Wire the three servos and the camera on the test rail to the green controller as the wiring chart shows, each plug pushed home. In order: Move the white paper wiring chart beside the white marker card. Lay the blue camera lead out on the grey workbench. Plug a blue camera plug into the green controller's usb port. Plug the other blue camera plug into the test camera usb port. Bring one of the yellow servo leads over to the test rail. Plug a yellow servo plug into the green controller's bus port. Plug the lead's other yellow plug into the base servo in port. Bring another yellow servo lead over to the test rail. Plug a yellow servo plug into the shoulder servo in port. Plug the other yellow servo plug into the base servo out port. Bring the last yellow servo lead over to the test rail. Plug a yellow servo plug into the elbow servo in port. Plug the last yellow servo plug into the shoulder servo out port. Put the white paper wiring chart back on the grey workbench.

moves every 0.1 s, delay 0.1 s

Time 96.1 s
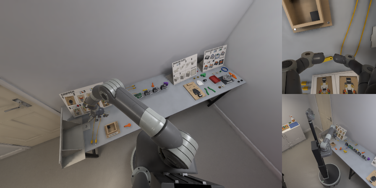C556 R397738333502600498401501485019t500478658i530625657m500520660r470625657e461600312

R477500484501502501500
R487500491
R494500496
R499500498500500501500
hold
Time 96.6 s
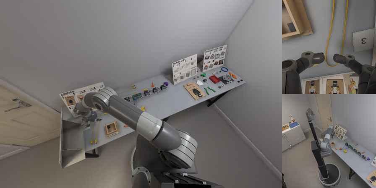C556 R387738327500600500401500488019t500478658i530625657m500520660r470625657e458603307

hold
R501504501500501500500
R501510501
R502519502500502500500
R503525502500503501500
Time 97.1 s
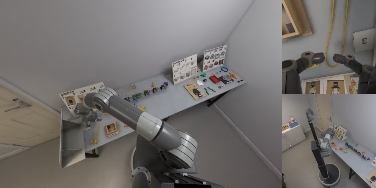C556 R388741327500600500401500489019t500478658i530625657m500520660r470625657e457606308

R503528501500503501500
R502526501501503500500
R501522501
R501519500
R501517500500500501500
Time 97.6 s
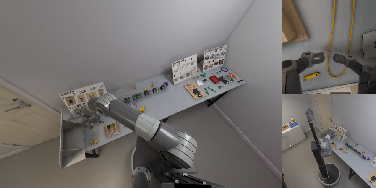C556 R389755328501600500400501494019t500478658i530625657m500520660r470625657e456618307

R500515500
R500511500
R500506500
R500502500
hold
